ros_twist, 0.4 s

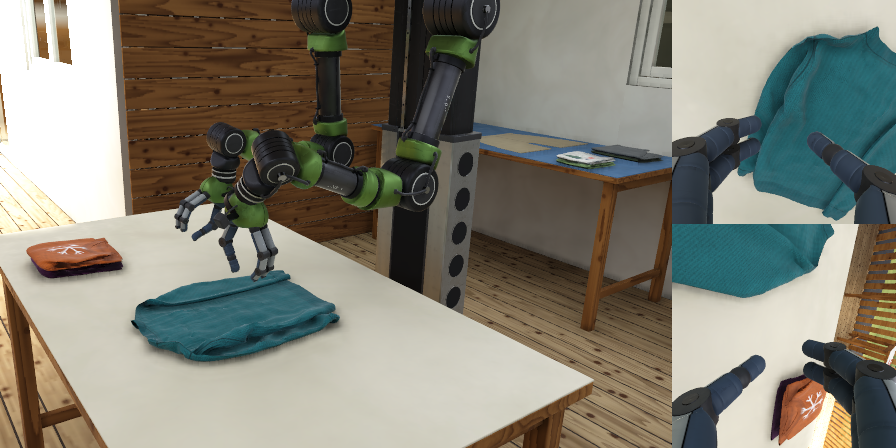R 472 -239 131, 67 -4 -74, 74 11 66, 34, tips 0 -26 146, 12 25 147, -12 25 147. L 556 126 163, 0 1 -100, 24 -97 -1, 42, tips 0 30 145, 12 -29 146, -12 -29 146. Base. Camera 1194 1069 609, -65 -70 -30, -74 67 3

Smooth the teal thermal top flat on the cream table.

right_twist: {linear: {x: -0.039, y: -0.011, z: -0.018}, angular: {x: 0.24, y: 0.00, z: -0.68}}
right_gripper: {position: 0.034}
right_thumb: {thumb_x: 0.000, thumb_y: 0.000, thumb_z: 0.000}
right_index: {index_x: 0.000, index_y: 0.000, index_z: 0.000}
right_middle: {middle_x: 0.000, middle_y: 0.000, middle_z: 0.000}
left_twist: {linear: {x: 0.020, y: -0.083, z: -0.014}, angular: {x: 0.01, y: 0.00, z: -0.05}}
left_gripper: {position: 0.043}
left_thumb: {thumb_x: 0.000, thumb_y: 0.000, thumb_z: 0.000}
left_index: {index_x: 0.000, index_y: 0.000, index_z: 0.000}
left_middle: {middle_x: 0.000, middle_y: 0.000, middle_z: 0.000}
cmd_vel: {linear: {x: 0.000, y: 0.000}, angular: {z: 0.000}}
